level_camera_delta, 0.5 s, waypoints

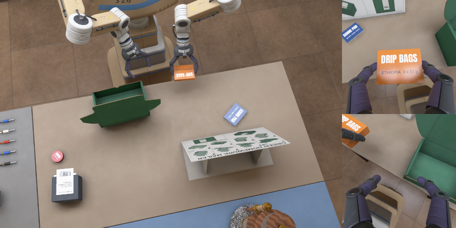R -133 1409 715, 37 82 -44, -77 0 -64, 84, tips 0 -50 146, 0 50 146. L 79 1408 707, 6 82 -57, -100 1 -9, 94, tips 0 57 146, 0 -54 147. Base. Camera 1545, 1 94 33, 100 -1 0

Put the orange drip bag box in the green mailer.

R502500500500500500501t500500500i500500500 L502500500500500500485t500487501i500517500 B508439499
